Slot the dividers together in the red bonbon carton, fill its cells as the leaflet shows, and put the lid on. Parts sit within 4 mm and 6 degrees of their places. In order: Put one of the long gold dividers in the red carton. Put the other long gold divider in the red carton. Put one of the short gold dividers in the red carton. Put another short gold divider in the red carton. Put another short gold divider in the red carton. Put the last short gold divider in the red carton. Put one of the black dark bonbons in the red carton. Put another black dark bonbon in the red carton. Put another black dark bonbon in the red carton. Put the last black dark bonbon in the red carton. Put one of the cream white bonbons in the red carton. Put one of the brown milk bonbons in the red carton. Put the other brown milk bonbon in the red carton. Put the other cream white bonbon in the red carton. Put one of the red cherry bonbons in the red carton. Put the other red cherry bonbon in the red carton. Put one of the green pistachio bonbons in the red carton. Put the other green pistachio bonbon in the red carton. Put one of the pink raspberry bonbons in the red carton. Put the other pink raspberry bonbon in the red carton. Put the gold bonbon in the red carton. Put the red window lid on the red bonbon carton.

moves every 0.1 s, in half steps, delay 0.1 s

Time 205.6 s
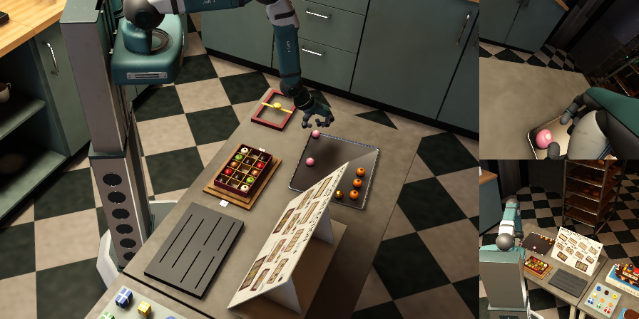C546 R576797576500600500600500509019t517523606i517570607m506543574e524659568

hold
hold
R502518500
R504534500
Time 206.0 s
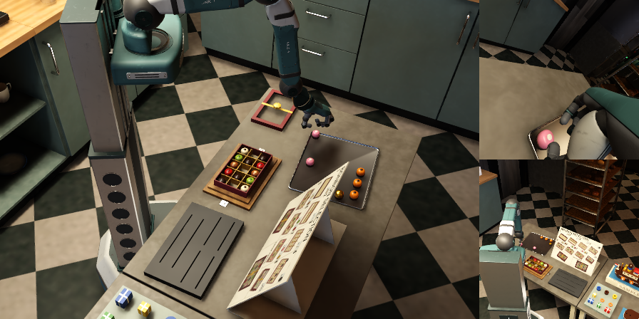C546 R576797577500600500600500509019t517523606i517570607m506543574e524659568

R502538498
R500532498
R500520500
hold
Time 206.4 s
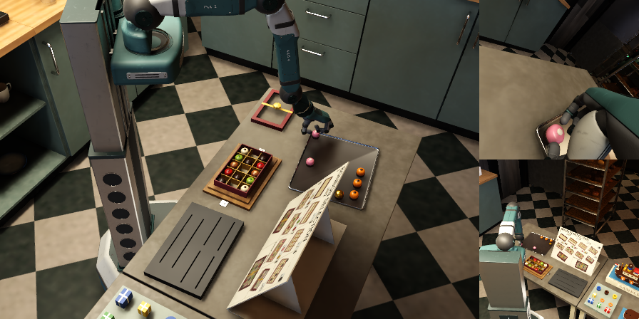C546 R577805577500600500600500509019t517523606i517570607m506543574e525666568

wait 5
R500500502
hold
hold
hold
Rt501511500i501489500
Rt500502500i500498500
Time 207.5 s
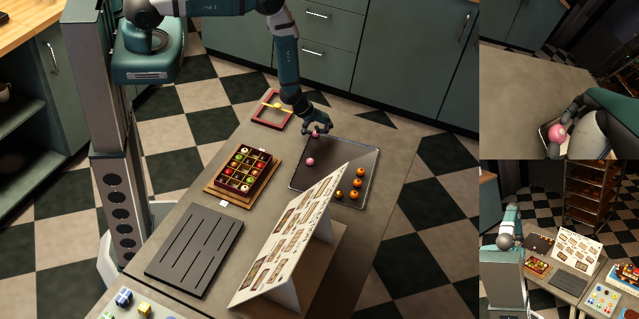C546 R577805577500600500600500509019t517523606i517570607m506543574e525667568

Rt500503500i500497500
Rt500498499i500499499
Rt500500499i501496499m500500498
Rm500500497
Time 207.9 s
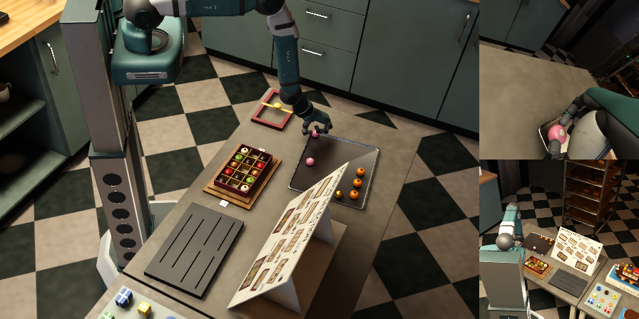C546 R577805577500600500600500509013t517527606i517566608m506543574e525667568

Rt500501500m500500497
Rt500502500i500497500m500500497
Rm500500497
Rm500500497
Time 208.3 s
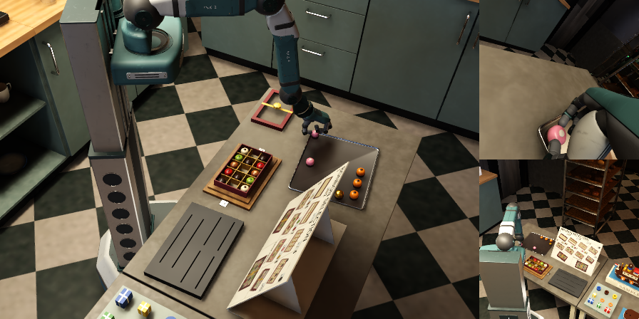C546 R577805577500600500600500509012t517526606i518564607m506543571e525667568

R500490500t500502499m500500497
R500474498m500501498
R498450496
R489428493
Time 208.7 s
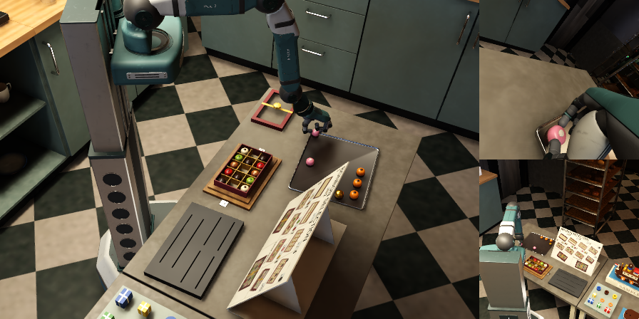C546 R577802577500600500600500509012t517527607i517564608m506544567e525665568

R467430485500504500500
R435456468500506500500
R412482454500510500500
R405496447500512502500
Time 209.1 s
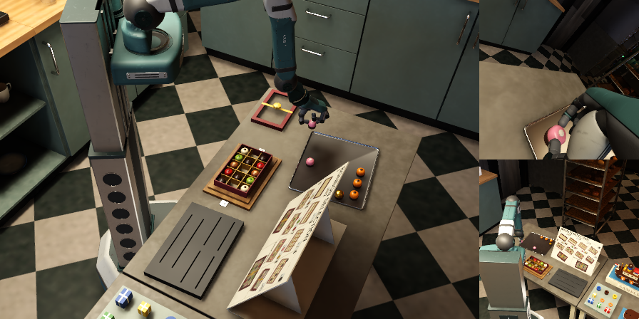C546 R569789573501600500600499507012t517527607i517564608m506544567e522651566

R405498447500512502500
R405498447500514500500
R405498445500514500500
R405500443500516502500
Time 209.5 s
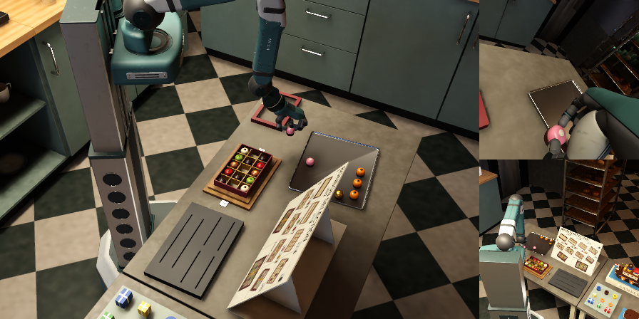C546 R549788562501600500600499498012t517527607i517564608m506544567e522648559

R405500445500518502500
R407502447500520500500
R420506454500518500500
R441512464500514502500
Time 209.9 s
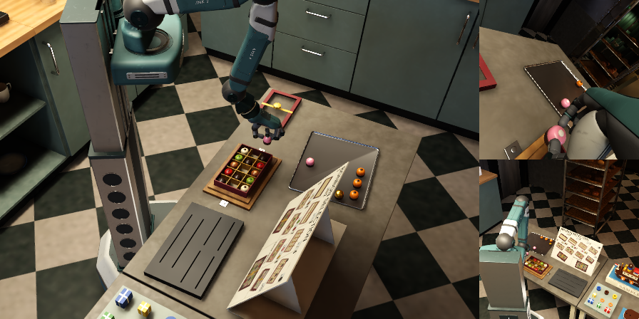C546 R529788550501600500599500484012t517527606i517564608m506544567e522650548

R464518479500508502500
R485524489
R496530496
R500530498500500500500
